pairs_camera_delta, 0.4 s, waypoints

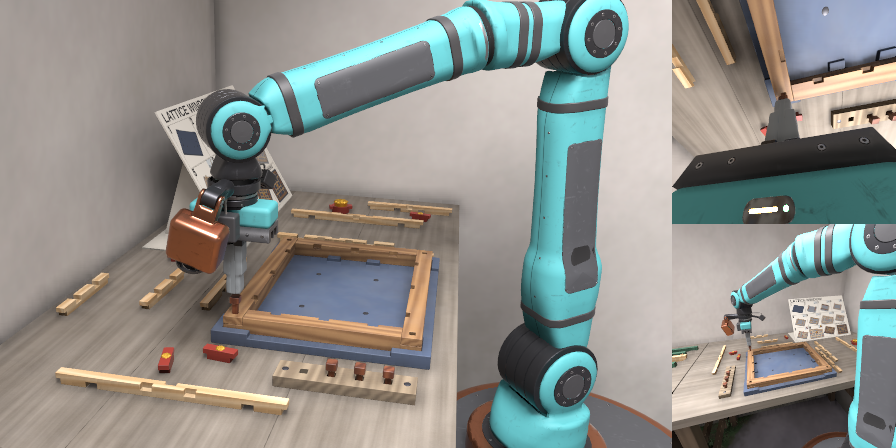R -141 83 921, -4 95 32, 98 9 -16, 0. Camera 1264, 4 -95 -32

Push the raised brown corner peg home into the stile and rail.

position x=+0 y=+11 z=+4 rotation rx=+0.1 ry=+0.2 rz=-0.2
